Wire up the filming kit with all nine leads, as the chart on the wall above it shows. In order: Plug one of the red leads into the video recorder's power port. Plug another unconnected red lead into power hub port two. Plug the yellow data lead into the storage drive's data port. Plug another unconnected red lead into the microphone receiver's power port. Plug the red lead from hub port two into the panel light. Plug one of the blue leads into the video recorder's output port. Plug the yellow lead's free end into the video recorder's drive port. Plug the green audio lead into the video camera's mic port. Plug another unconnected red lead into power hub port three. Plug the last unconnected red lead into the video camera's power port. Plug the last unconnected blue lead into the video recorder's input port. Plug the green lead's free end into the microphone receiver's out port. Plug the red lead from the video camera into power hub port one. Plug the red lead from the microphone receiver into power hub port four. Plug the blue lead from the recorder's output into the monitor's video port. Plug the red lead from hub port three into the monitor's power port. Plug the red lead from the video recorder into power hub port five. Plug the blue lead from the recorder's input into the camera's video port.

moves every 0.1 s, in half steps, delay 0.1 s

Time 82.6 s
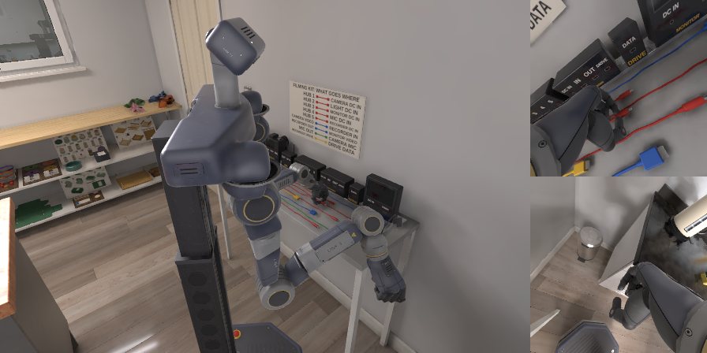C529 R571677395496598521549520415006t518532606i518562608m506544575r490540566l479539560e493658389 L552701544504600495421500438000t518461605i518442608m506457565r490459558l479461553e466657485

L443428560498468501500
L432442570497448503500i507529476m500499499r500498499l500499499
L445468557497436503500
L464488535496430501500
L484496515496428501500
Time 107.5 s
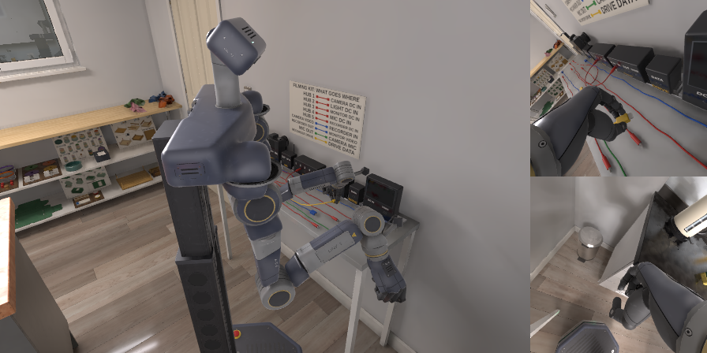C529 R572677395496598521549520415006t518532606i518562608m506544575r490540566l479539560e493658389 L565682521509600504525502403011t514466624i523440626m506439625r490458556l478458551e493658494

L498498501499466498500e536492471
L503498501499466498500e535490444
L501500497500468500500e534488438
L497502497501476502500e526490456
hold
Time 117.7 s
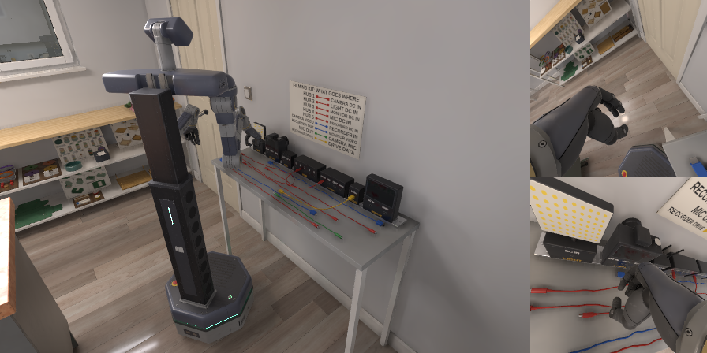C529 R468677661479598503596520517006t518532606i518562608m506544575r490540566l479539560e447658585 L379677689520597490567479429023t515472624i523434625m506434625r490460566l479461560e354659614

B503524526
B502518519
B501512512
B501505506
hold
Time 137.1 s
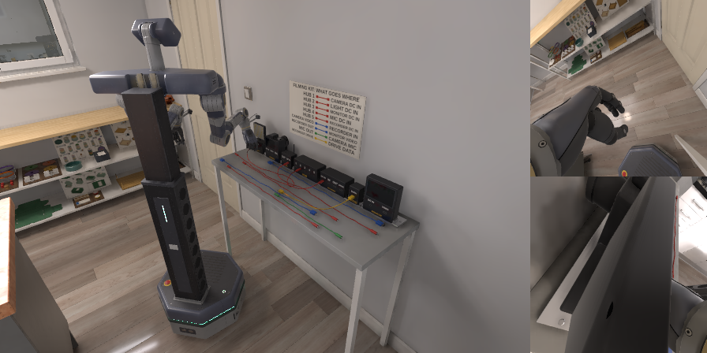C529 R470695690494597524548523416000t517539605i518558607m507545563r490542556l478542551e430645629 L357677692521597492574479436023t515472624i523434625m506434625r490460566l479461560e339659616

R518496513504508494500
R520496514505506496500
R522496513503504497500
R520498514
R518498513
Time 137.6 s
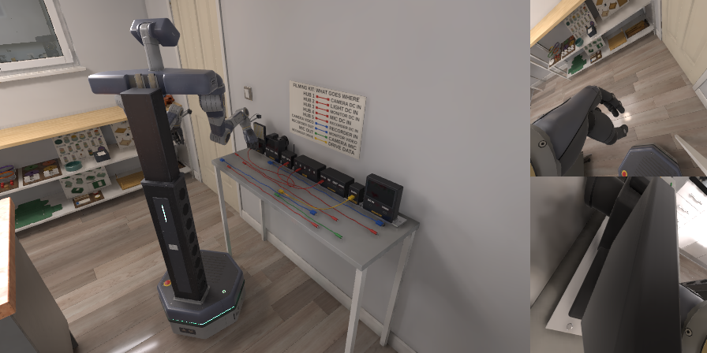C529 R472695691498597525544523413000t515540604i518559608m507545563r490542556l478542551e431644631 L356677692521597492574479436023t515472624i523434625m506434625r490460566l479461560e339659616

hold
hold
hold
R508498505
R502498499
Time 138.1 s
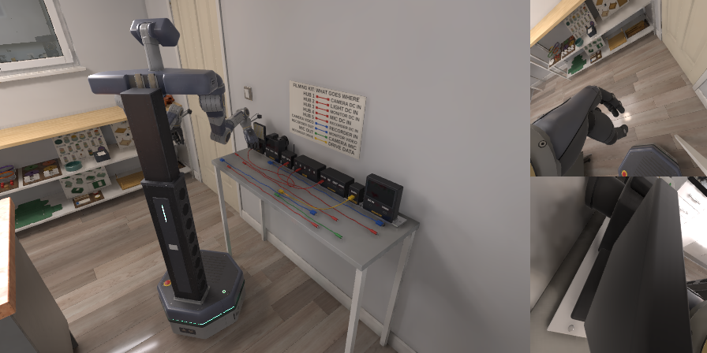C529 R473695691499597525544523413000t513541604i518559608m507545563r490542556l478542551e432644631 L356677692521597492574479436023t515472624i523434625m506434625r490460566l479461560e339659616

R496498495
R493498492t506520486i505476484
Rt502508496i502491496
R493498494t499500500i500501500
Rt499498500i499502500
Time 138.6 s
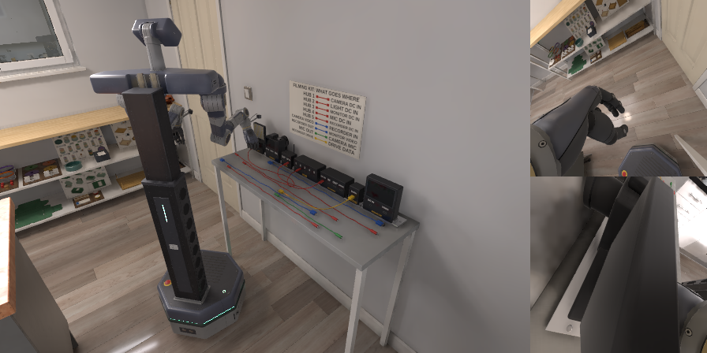C529 R472694691499597526544524413000t514539605i519559608m507545563r490542556l478542551e431645629 L357677693520598492574479436023t515472624i523434625m506434625r490460566l479461560e339659616

Rt499497499i499503499
R497500497t499497499i499502499
Ri500502499
Ri500501500
R499498498t501498500m500499502r500499501l500499501
R499490496t503497501i500499500m500499505r500497503l500498504
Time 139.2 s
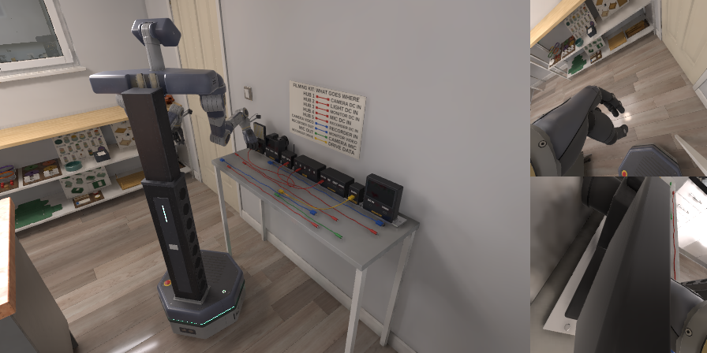C529 R471695690499597526544523413004t513535604i518563607m507545563r490542556l478542551e430645629 L357677693521597492574479436023t515472624i523434625m506434625r490460566l479461560e339659616

R495482491t503497502m500498507r500499506l500499503
R483472483t503498502i500499500m500499507r500499504l501498503
R472466472m499500506r500500503l501499504
R473472461501500497500r500500502
R482484453500500494500t500504500i500496500r500500504l500500504
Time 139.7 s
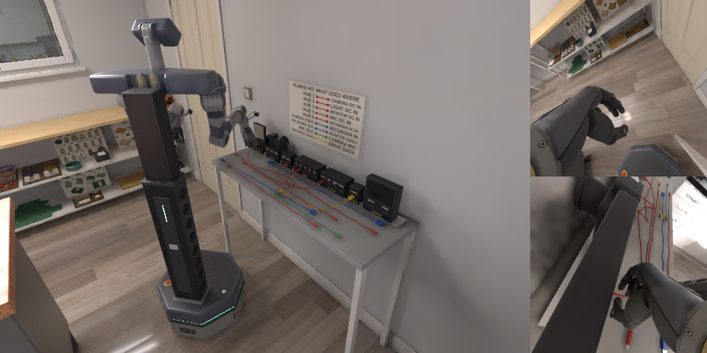C529 R468689687499597526544524414005t517532606i518562608m506543572r490540562l479539556e428647626 L357677693521597492574479436023t515472624i523434625m506434625r490460566l479461560e339659616

R516494441500498483500t500505500i500495500m500500501l500500502
R552500427502498471500
R575502416502496465500i501495500
R586500410503494463500i501495500
R590500409505494462500i501495500
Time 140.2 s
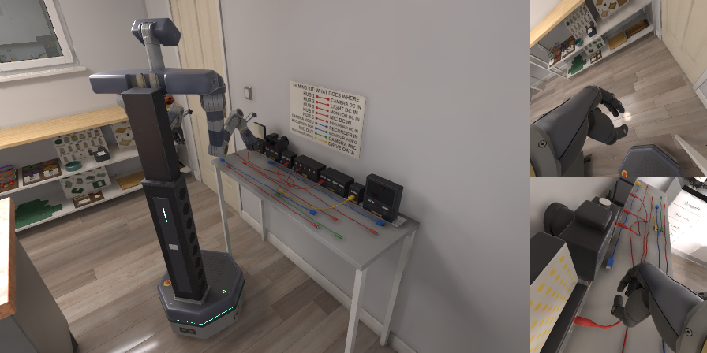C529 R476687670517595527550516415000t517537606i518557608m506543574r490540566l479539560e429655608 L357677693521597492574479436023t515472624i523434625m506434625r490460566l479461560e339659616

R586504410505494462500t500502500i500495500
R577520420506492464500
R563534434506492470500t500504500
R540540457504496482500t500504500
R518540478501500491500t501500500i500499499
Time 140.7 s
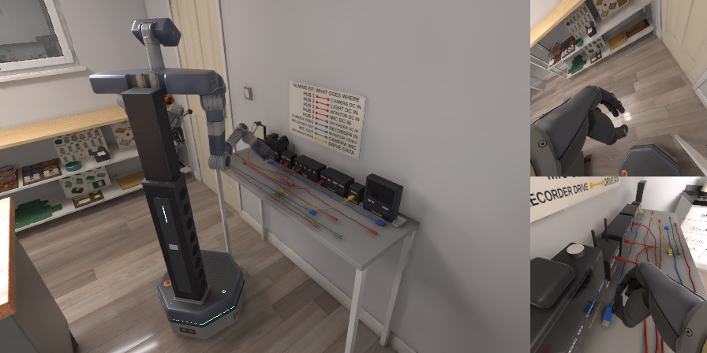C529 R500691648544583534559502419000t517539607i519552609m506543574r490540566l479539560e433659581 L357677692521597492574479436023t515472624i523434625m506434625r490460566l479461560e339659616

R504526492500500496500t501502499i501497498m500500498r500500498l500501498
Rt501502498m500500497r500500497l501500498
Rm500500497r500500497l501500497
Rm500500497r500501498l500501498
Rr500501498l500501498
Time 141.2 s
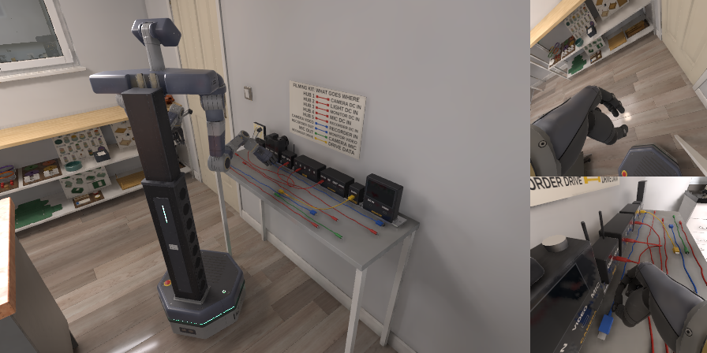C529 R502696646548580535559500420000t518540606i520551608m506543571r490540563l479539557e434659577 L357677693521597492574479436023t515472624i523434625m506434625r490460566l479461560e339659616

Rm500501498
R500500500
R500504511m500500499
R498508522
R496516540r500500499
R496522553501502502500t500501499
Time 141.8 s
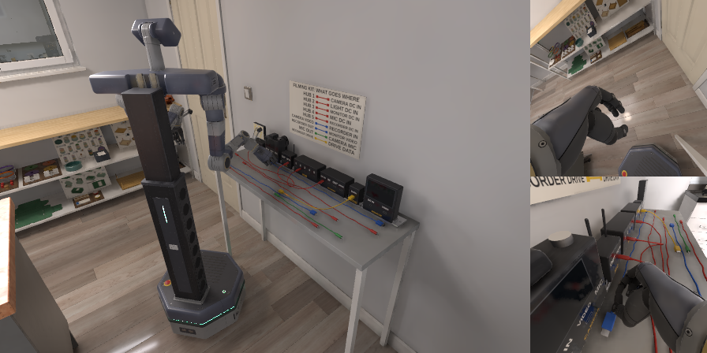C529 R502698648548581535559500420000t518540606i520551608m506544568r490541561l479540555e433659580 L357677693521598492574479436023t515472624i523434625m506434625r490460566l479461560e339659616

R496522546
R496520529
R495520510
R495516498
R484512487t500506497i501494496
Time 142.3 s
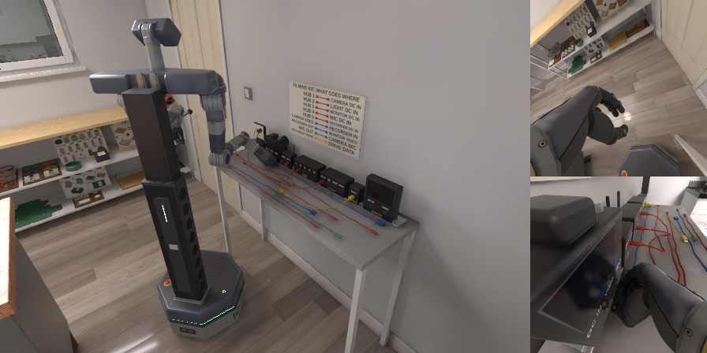C529 R501703658548581535558500419000t518540605i520551608m506544568r490541561l479540555e433659590 L357677693521597492574479436023t515472624i523434625m506434625r490460566l479461560e339659616

R474512478t501517489i504484487
R469510473t503526479i506476477m500500498r500501499l500501498
R468508471t503527477i506475475m500500497r500501498
R474506478t503528478i507474476m500500497r500501497l500501498
R485496484t503527477m500501497l500501498
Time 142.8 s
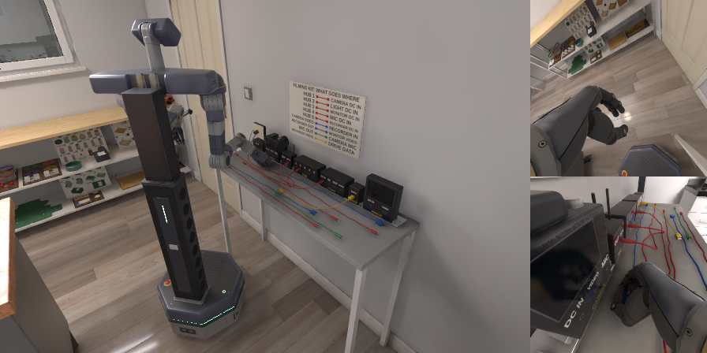C529 R496704655548580536559501419000t521541605i519551607m506544566r490542560l479541554e433659584 L357677693521597492574479436023t515472624i523434625m506434625r490460566l479461560e339659616

R493456492t503527477i507474475r499501498
R496414495498498501500t503526477i507475476l500500498
R488406490498496501500l500500499
R478420481496490501500t503525478i507475477
R463452471494474507500t501518487i504483485m500500502r500500502l500499501
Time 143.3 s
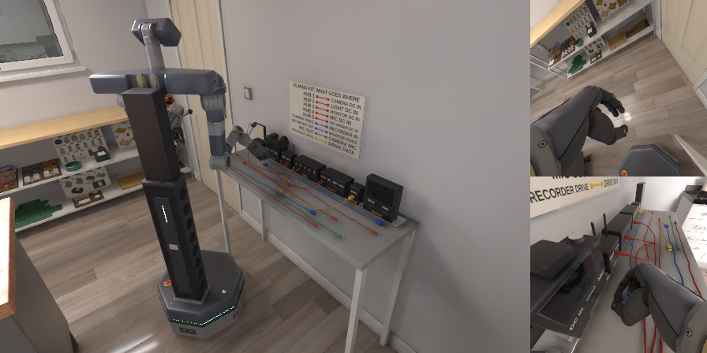C529 R493690652546581535560501420000t520542605i519551608m506545563r490543557l478542551e434659581 L357677693521598492574479436023t515472624i523434625m506434625r490460566l479461560e339659616

R457484465489456511500t499501496i501500495m500497504r500499504l500499503
R467496470485442512500t497488502i498513500m500499506r500498508l501497506
R482498481482434513500t497485503i498515501l501498507e522476423
R493498492479432512500m500500503
R499498498478432508500t499494500i499504501m500500502r500500502
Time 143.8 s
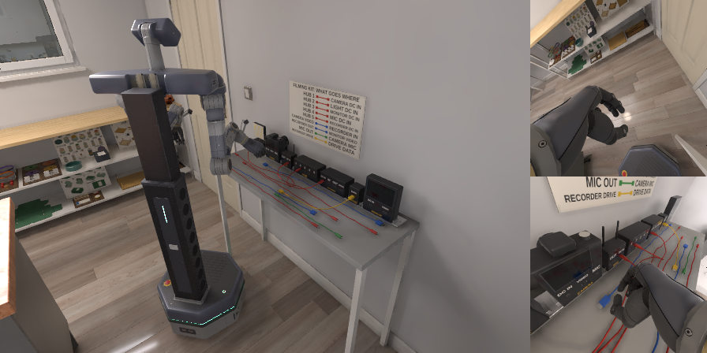C529 R483684645521589540588500453004t518533606i518562607m506543569r490541564l478539557e439655562 L357677692521597492574479436023t515472624i523434625m506434625r490460566l479461560e339659616

R502498499476432505500m500500504
R501498497475430501500t500500499
R500498496476430498500e520486473
R502498495477432496500
R502498495478438493500
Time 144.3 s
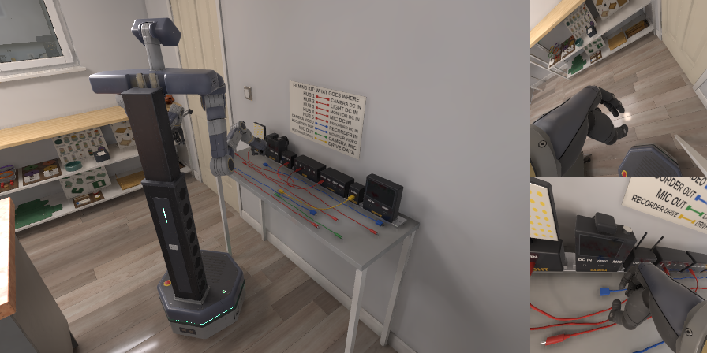C529 R483684644495598520597500523011t517528606i517566608m506543574r490541566l478539559e443650552 L357677693521597492574479436023t515472624i523434625m506434625r490460566l479461560e339659616

R502498493482444492500
R502498493489462493500
R500498494494480496500e517490487
hold
R499500498500498500500
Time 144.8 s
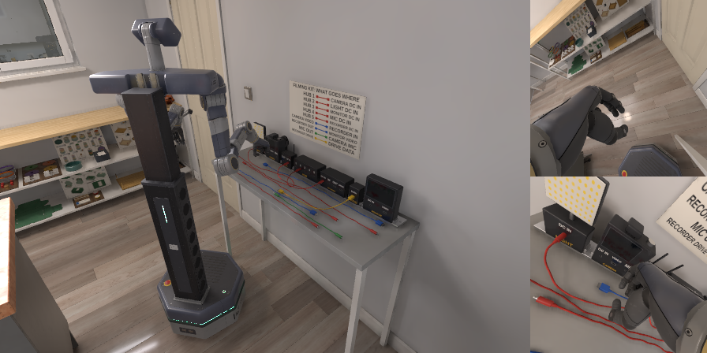C529 R483684643495600506583500556011t517528606i517566608m506543574r490541566l478539559e447648549 L357677693521598492574479436023t515472624i523434625m506434625r490460566l479461560e339659616

R499500498
hold
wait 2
Rt501497504i500504505m500500504
Rt501487514i498516514m499503521
Rt501473517i503530516m498524542
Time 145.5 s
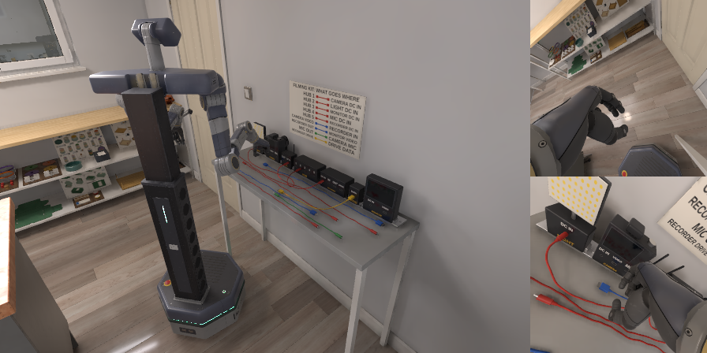C529 R483684643495600506583500556013t517527607i517567610m506543575r490541566l478539559e447648548 L357677693521598492574479436023t515472624i523434625m506434625r490460566l479461560e339658616

Rt499466511i505531509m500555544
Rt498474503i506520501m501556527
Rt497487499i505509499m502535507
Rt498496499m501515500
hold
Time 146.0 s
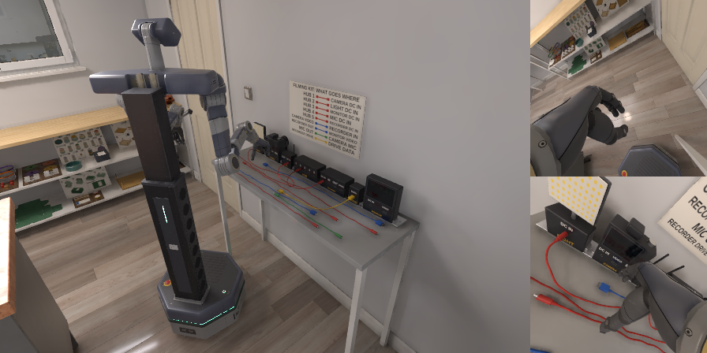C529 R483684643495600506583500556096t516489623i523606624m506602625r490541566l478539559e447648548 L357677693521598492574479436023t515472624i523434625m506434625r490460566l479461560e339658616

hold
hold
R514508508500498500500t500508502i500496501m500496500
R528516517t500516501i500488500m500489499
R531520520500498500500i500490500m500489500
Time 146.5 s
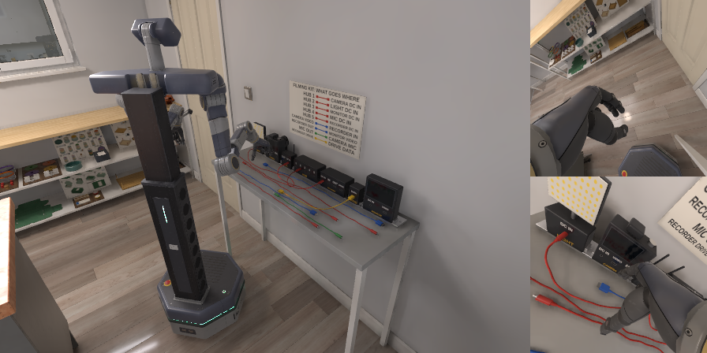C529 R485684643495600506582501557096t515490624i524602625m506605626r490541566l478539559e447649550 L357677692521598492574479436023t515472624i523434625m506434625r490460566l479461560e339658616

R526520518t500510500i500493499m500488500
R516512509t500511499i500491499m500488500
Rt500513500i500489500m500488500
R501500497t500512500i500489500m500488500
Rt500511500i500488500m500488500
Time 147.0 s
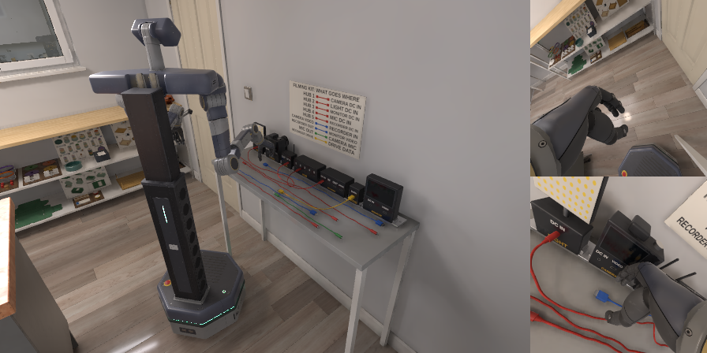C529 R490689647495600506582501558057t515512624i524584625m506584625r490541566l478539559e446652555 L357677693521597492574479436023t515472624i523434625m506434625r490460566l479461560e339658616

Rt500509500i500488500m500488500
Rt500509500i500488500m500490500
R497498499t501511498i499493499m500493498r500500499l500501499
Rt500501500i500497500m500497500r500499500l501500500
Rt500507498i500495499m500496499
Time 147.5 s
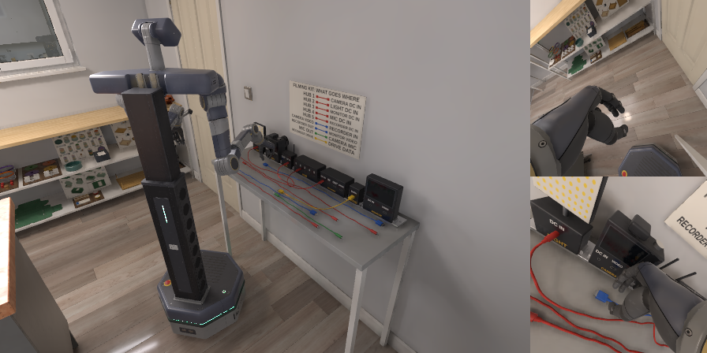C529 R490689647495600506582501558022t516529624i523566625m506566624r490541565l478539559e446652555 L357677693521598492574479436023t515472624i523434625m506434625r490460566l479461560e339658616

Rt502523492i499486496m499488496r500500498l500500498
Rt500505499i500497499m500498499r500501500l500501500
Rt499491503i501505502m500504502r500500501l500500501
hold
Ri500504501
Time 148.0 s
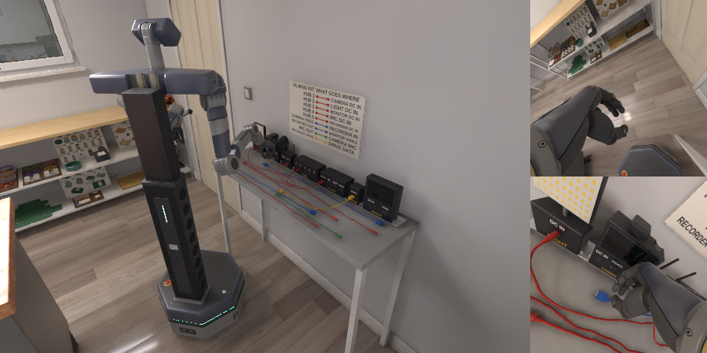C529 R490689647495600506582501558010t516536622i523561624m506562624r490540565l479539559e446652555 L357677693521598492574479436023t515472624i523434625m506434625r490460566l479461560e339658616

R498500501
R496506508502498499500
R495514515
R496526512
R496538508
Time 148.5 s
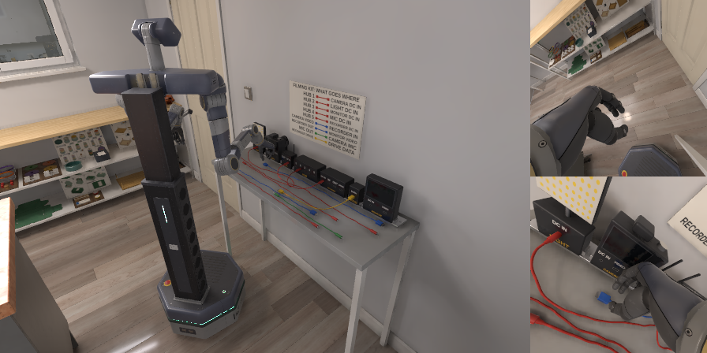C529 R490690649495600507581500558022t515528625i523565625m506565625r490540566l479539560e446652557 L357677693521598492574479436023t515472624i523434625m506434625r490460566l479461560e339658616

R498542501499500498500
R497536499
R499524498
R499512498t500506500i500496500m500496500e507498495
Ri500495500m500495500
